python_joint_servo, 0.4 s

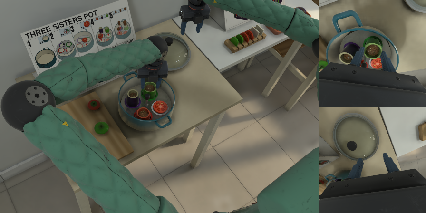R joints 106 25 -96 79 -77 93 -127, 894 -56 962, 0 0 -100, 2 -100 0, 58. L joints -52 142 52 113 113 -69 51, 710 162 883, 0 0 -100, -16 -99 0, 48. Torso joints 459. Base. Camera -20 449 1917, 50 -24 -83, -28 -95 10
right.servo_j([1.843, 0.435, -1.673, 1.378, -1.339, 1.628, -2.220])
right.gripper.move(0.058)
left.servo_j([-0.913, 2.473, 0.916, 1.965, 1.968, -1.204, 0.891])
left.gripper.move(0.048)
torso.move(0.459)
base.move(0.000, 0.000, 0.000)

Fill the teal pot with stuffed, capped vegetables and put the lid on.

left.servo_j([-0.893, 2.467, 0.921, 1.962, 1.988, -1.224, 0.879])
